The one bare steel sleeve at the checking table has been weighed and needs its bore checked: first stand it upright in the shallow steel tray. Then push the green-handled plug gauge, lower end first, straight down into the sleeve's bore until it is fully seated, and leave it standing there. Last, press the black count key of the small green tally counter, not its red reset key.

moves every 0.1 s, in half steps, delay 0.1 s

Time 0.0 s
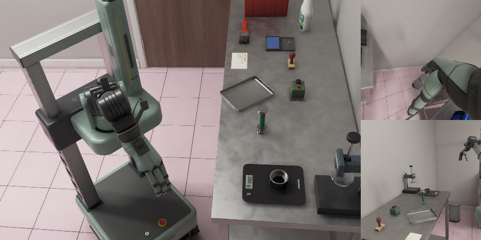C546 R459737426500600500561500421096t515488623i521606624m504606625r487607622e432702465

hold
R512506503t500503501i500497501m500496500r500496500
R529514512500498500500t500505501i500495501m500495500r500495500
R554528521500496500500m500495500r500495500
R573538529500494500500t500504501i500495500m500495500r500495500
R586546535500492500500i500499500m500499500r500496500
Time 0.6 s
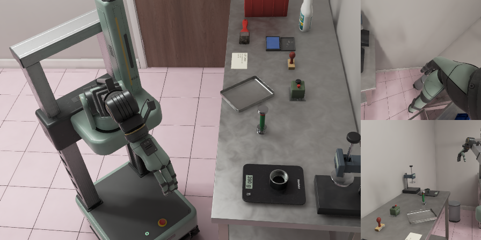C546 R468742430500600500563500422092t515493624i521600625m504601625r488601622e439706467

R596550538500490500500t500513502i500493501m500497500
R600552541500488500500t500501500i500499500
R602554541500488498500t500503500i500497500
R602554541500488498500t500512501i500492501m500495500
R602554541500486498500t500499500i500499500m500499500
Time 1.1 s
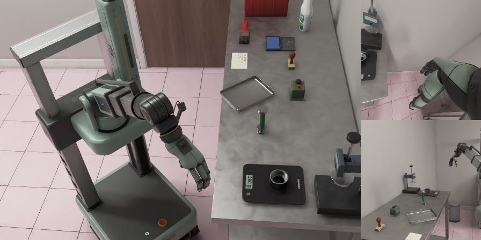C546 R491754440500600500569500428080t515500625i521594626m504597625r488598622e457716474

R602552541500486500500t500496499i500503500
R602552541500486500500i500506499m500502500
R602554541500486500500
R602554541500486498500
R600554541500486498500
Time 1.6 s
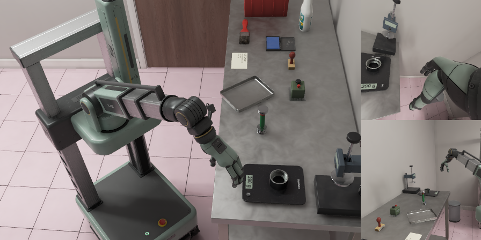C546 R515767450499600499577500436086t515497625i521597625m504597625r488598622e476727481

R600554541502486498500
R600554541502486498500
R600554539500486498500
R598556540500488498500
R598556538500488500500
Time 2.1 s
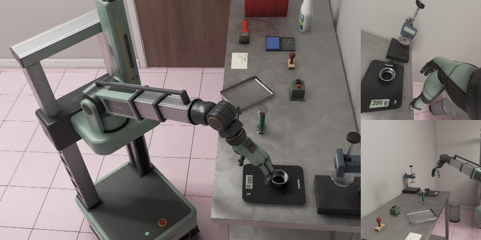C546 R538780460500600500584500445086t515496624i521597625m504597625r488598622e495738486

R594556538500490500500
R586554535500492498500
R571550529500494498500
R554548521500494498500
R534544514
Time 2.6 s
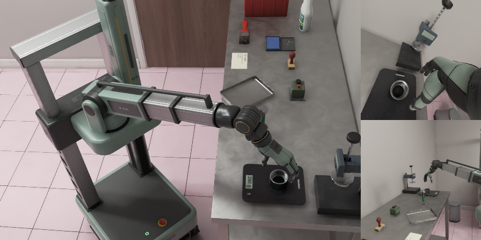C546 R557793468500600500587500451086t515496624i521597625m504597625r488598622e511748491

R515536506
R504526500
hold
hold
hold
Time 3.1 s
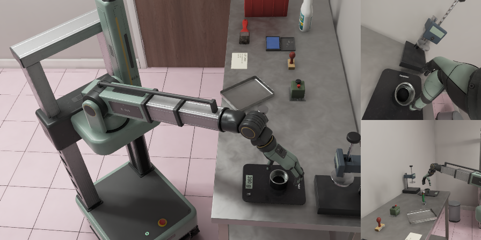C546 R560799468500600500587500451086t515496624i521597625m504597625r488598622e512753491

hold
hold
R498498498
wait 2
R498500500
R493508511t500503500i500497500m500497500r500496500
R489522525t500510501i500495501
R488538531t500501500i500499500m500499500r500499500
R491550527t500503500i500498500m500499500r500499500
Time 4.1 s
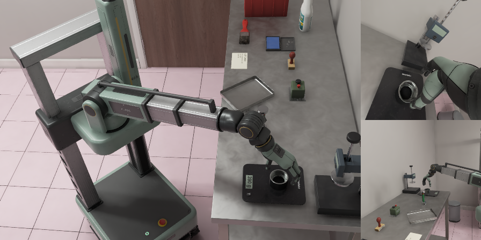C546 R558802472500600500587500451077t515502625i521594626m504595625r488595622e511756495

R494552515t501515500i500491500m500494500
R495548505t500499500i500501500m500499500
R498538500i500502499
R498526498i500505499
R500514498
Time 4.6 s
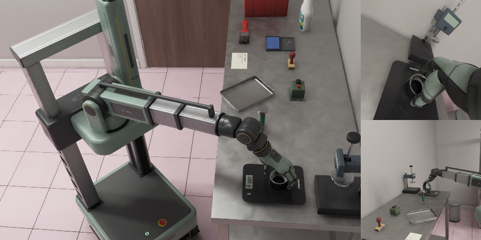C546 R557813474500600500587500451077t515501625i521593625m504594625r488594622e510765497

hold
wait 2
Rt500501499i500495500m500496500r500497500
Rt500504499i500492500m500493500r500493500
Rt500508499i500489500m500490500r500490500
Rt500510500i500489500m500489500r500489500
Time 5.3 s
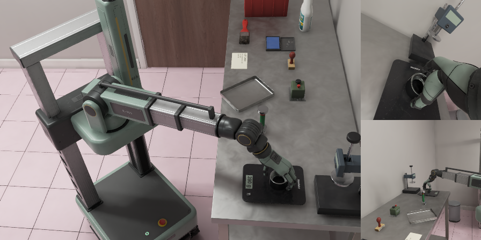C546 R557813474500600500587500451068t515504624i521586625m504587625r488588622e510766497

Rt500511500i500499500m500489500r500489500
R498500500t500505500m500495500r500495500
Rt501507500i500496500m500499499r500496500
Rt501521498i500487499m500495498
Rt502534494i499479498m500490498
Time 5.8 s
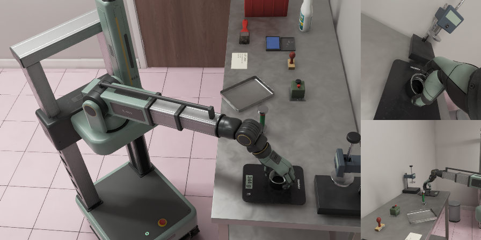C546 R557814474500600500587500451058t515510624i521583625m504582625r488578622e510766497

Rt502538492i499478497m500488498
R500486498t503538491i499476496m501486498r500499500
R500466500r500498500
R505440511500498500500m501486497
R514422530500494500500
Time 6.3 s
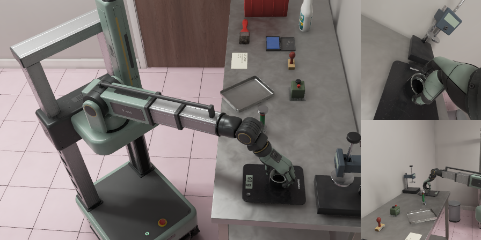C546 R558809475500600500588500452056t515512624i521583625m504582626r488576622e510761497

R527418556502490500500
R540430582502488500500
R548450597500486500500
R553466605500484500500
R555480610500482500500
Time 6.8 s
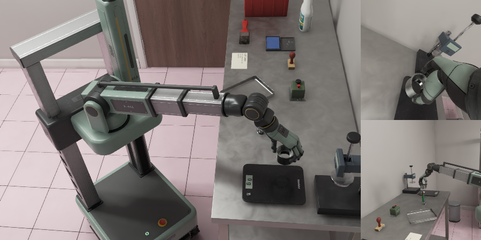C546 R567795494500600500592500461056t515512625i521583625m504582626r488576622e518750510

R553486611502482500500
R546488615502482498500
R538488616502480498500
R530488619500480498500
R519488619500480500500
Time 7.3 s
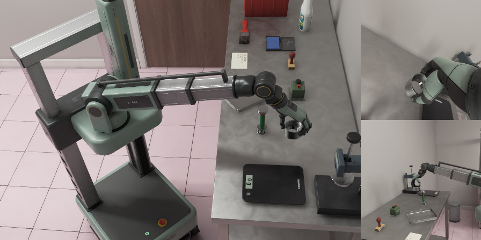C546 R577793521500600500597500475056t515512625i521583625m504582626r488576622e526748530

R509488622500480500500
R497488623502478500500
R485488621502478500500
R471488619502478500500
R459490616502480500500
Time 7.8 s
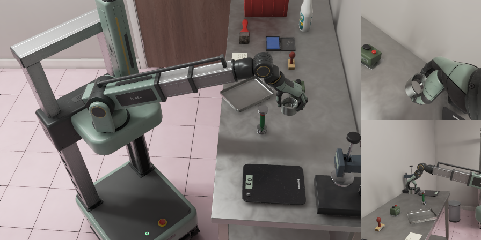C546 R576791550499600500600501492056t515512625i521583625m504582626r488576622e524746550

R450490613502480500500
R442490608502480500500
R435488605502480500500
R429492600500480500500
R423496597500482500500
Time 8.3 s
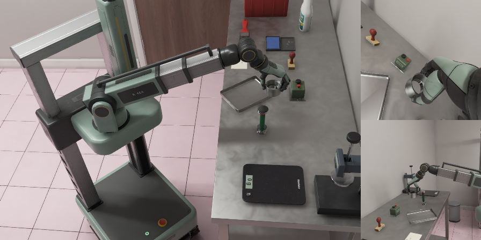C546 R563790576499600500600501508056t515512625i521583625m504582626r488576622e512746568

R424510593502482500500t501537491
R426524590502484500500
R436544579502486500500
R448562562502488500500
R465572540502490500500
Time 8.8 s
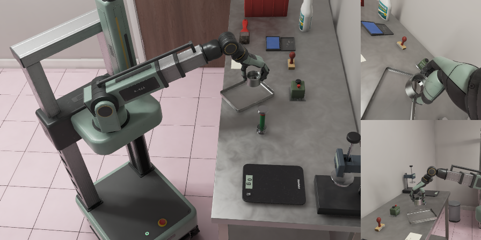C546 R547798596500600500598500520056t514512624i521583625m504582626r488576622e497753582

R479570520502492500500
R491558507
R496544501500498500500
R498528500
hold
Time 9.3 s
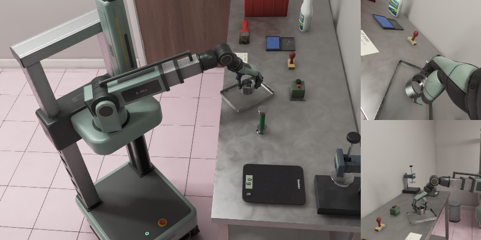C546 R544812599499600500597501524056t514512624i521583625m504582626r488576622e494764583

hold
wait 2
Rt504537491
hold
R500494496
hold
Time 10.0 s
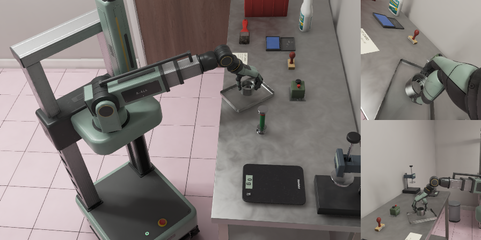C546 R544812599499600500597501524056t515512625i521583625m504582626r488576622e494765583

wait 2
R498498498
R498502498
R498506498
R500508498
R500508498
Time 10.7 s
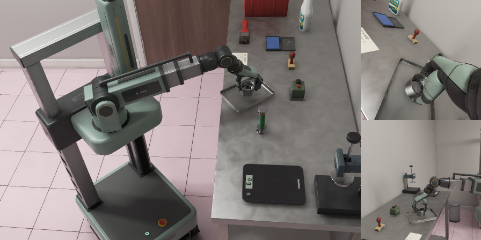C546 R544814599499600500597501524056t515512625i521583625m504582626r488576622e494766583

R500508498
R498508498
R498508498
R498510498
R500510498
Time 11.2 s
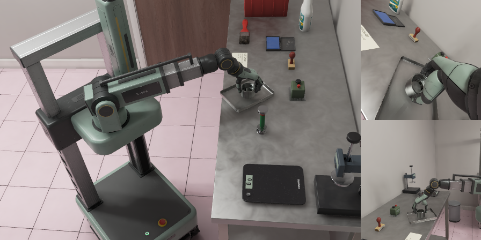C546 R544817599499600500597501524056t515512625i521583625m504582626r488576622e494768583

R500508498
R498496498
hold
hold
hold
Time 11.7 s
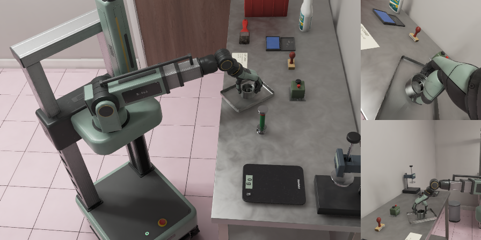C546 R544817599500600500597500524057t515511625i521583625m504582625r488576622e494769583

hold
Rt502537490
R500498496t501527495i499483498m501490498
Rt500508500i500495500m500497500
Rt500499500i500501500m500501500
Rr500501500
R498498498500502500500i500501500m500501500r500502500
Rt501500500i500501500m500501500
Rt500498500i500503500m500503500r500504500
R500498498500502500500t500493500i500507500m500507500r500509500
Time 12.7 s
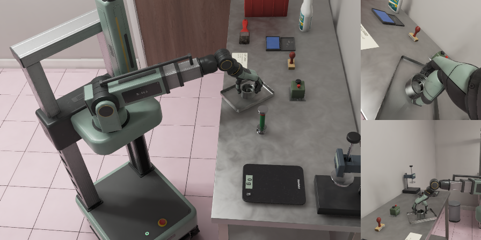C546 R544817599500600500597500523062t515508625i521586625m504585625r488578622e494769583

R500494498t500491500i500510500m500510500r500514500
R500474498t500492500m500509500r500514500
R499450494502502500500t500496500i500504500m500504500r500509500
R500426486502506500500t500499500i499500500
R503410472500508500500i500498500m500499500
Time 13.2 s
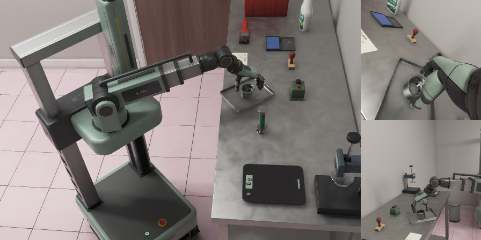C546 R544809598499600501598500521081t515499625i521595625m504594626r488594622e494763583

R506404450500512500500t500501500
R509408429500516500500
R509422408500518500500
R511436397500518500500
R512450389500520500500
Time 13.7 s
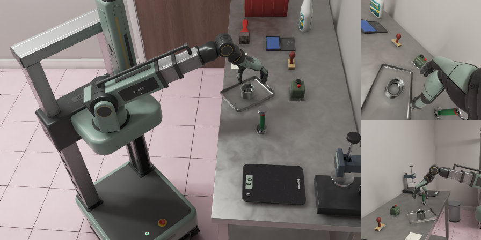C546 R546790582500600501600500509079t515500625i521593625m504594626r488594622e496747572

R514460385498520500500
R515466383498520500500
R515470383498518500500
R512474391500516500500
R512478401500514500500
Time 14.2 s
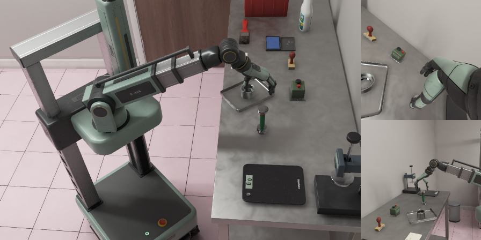C546 R550782555500600501600500494079t515500625i521593625m504594626r488594622e499740554

R511484415498510500500
R509492431498508500500
R504504452
R501512472
R499510488
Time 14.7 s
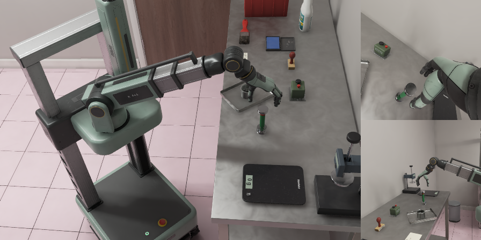C546 R552781541500600500599500488079t515500625i521593625m504594626r488594622e501739544

hold
hold
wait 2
R499516506t500501500i500498500m500498500r500499500
R501534512t500505500i500494500m500495500r500495500
R501548512t500508500i500491500m500492500r500492500
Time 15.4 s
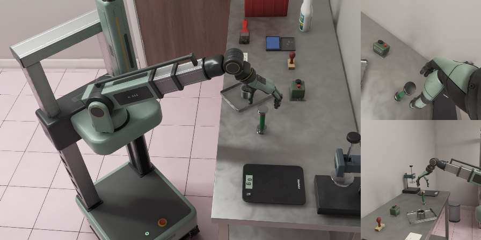C546 R552784542500600500599500488077t515501625i521592625m504593626r488594622e501742545

R501548508500502498500t500510500i500495500m500494500r500490500
R500540502t500504500i500495500m500495500r500496500
R498530500t500503500i500496500m500496500r500496500
R498516498t500502500i500497500m500498500
Rt500515499i500492500m500495499
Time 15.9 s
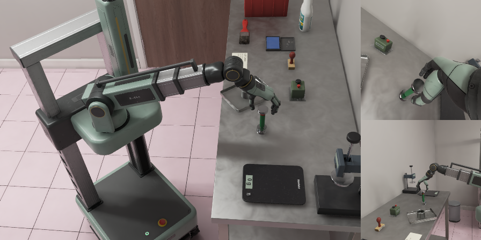C546 R552793543501600500599499487059t515509625i521583625m504584626r488584622e500750546

Rt500501500i500499500m500499500
Ri500501500m500499500
hold
Rt500502500i500497500m500498500r500498500
Rt500507500i500493500m500495500r500495500
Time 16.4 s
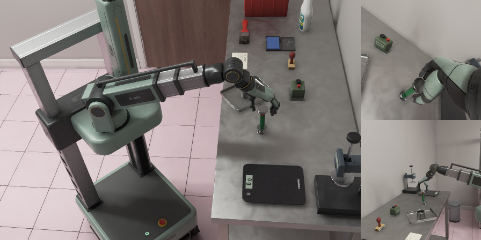C546 R552794543501600500599499487055t515512625i521582625m504582625r488583622e500750546

Rt500511500i500489500m500491500r500492500
Rt500511500i500489500m500489500r500490500
Rt500511500i500489500m500489500r500489500
Rt500504499i500496499m500499499r500493500
Rt501519495i499489497m500498498
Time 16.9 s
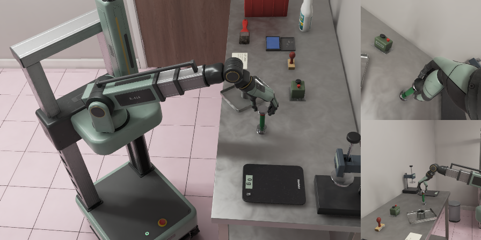C546 R552794543501600500599499487036t515520625i522572626m504571626r488570622e500750546

Rt503532489i499483495m500495497
R498494498t502525492i499485496
R498474498t503525492i499481495m501491498r500498500
R500448502500498500500t502524493r500497500
R498420518500494500500t503527491i499479494m501490497
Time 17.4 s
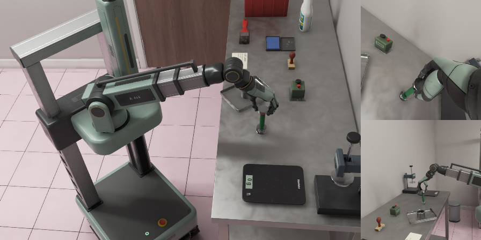C546 R552792543501600500599499487034t515524624i522573626m504573625r488567622e500747546

R493402537500488500500t503531489i499477493m500489497
R487408569500482500500t504535487i499475493m500488497
R484424597502480502500
R482452615502478502500
R483470623502476500500m501489496
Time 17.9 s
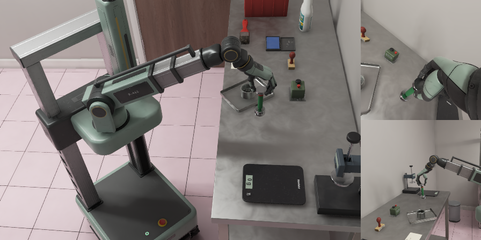C546 R550773558500600500600500499034t515523624i522572626m503572626r488565622e499732557

R480486627500476500500
R480496627500476500500
R481504621502478500500
R484510609502480500500
R487520589502484500500
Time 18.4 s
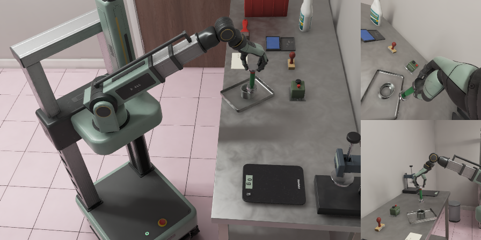C546 R546772587500600499598500518034t515523624i523572626m504572625r488565622e496732577

R490528567502490500500
R493532537502494500500
R496530514
R498520500
hold
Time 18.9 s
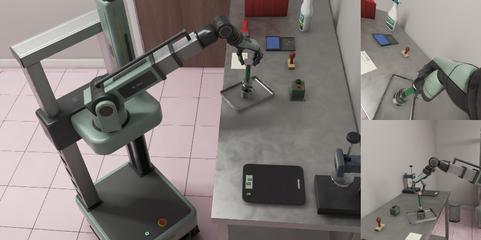C546 R544780599500600500597501524034t515523624i523572626m504572625r488565622e495739584

hold
R498494498
hold
R498496498
R498502498500500498500
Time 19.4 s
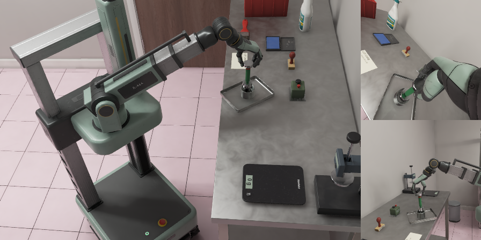C546 R544780599500600500597500524034t515523624i523572626m504572625r488565622e495739584

R497510496500500496500
R497518496500500496500t505535487i497476492
R497522496499500496500
R498520498
R498516498500500498500
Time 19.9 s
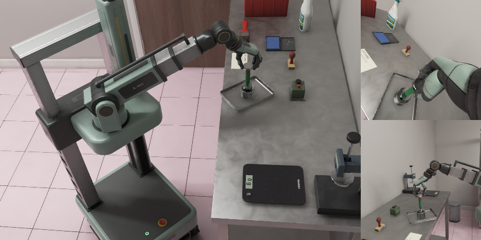C546 R543785599502600500597498524034t516523624i520572626m503572625r488565622e493743584

R498512498
R498508498
hold
hold
hold
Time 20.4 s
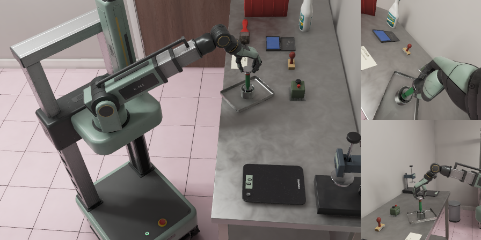C546 R543788599503600500597498524034t517523624i520572626m503571625r488565622e493746583

hold
hold
R500496498
R500498498t502535487
R500500498
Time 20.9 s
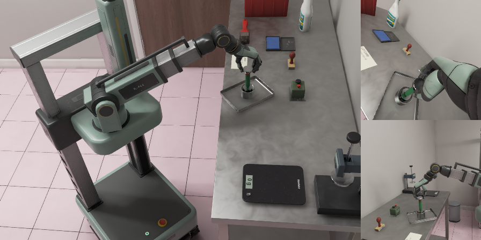C546 R544788599503600500597498524034t517523624i520572626m503571625r488565622e493746583

R498500498
R498500498
R498502498
R500504496
R500504496
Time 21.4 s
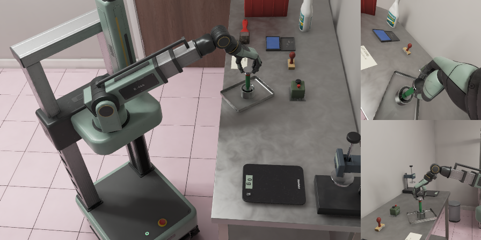C546 R544789599503600500597497524034t516523624i520572626m503571625r488565622e493747584

R499504496
R498506498
R498506498
hold
R500496498t502535487
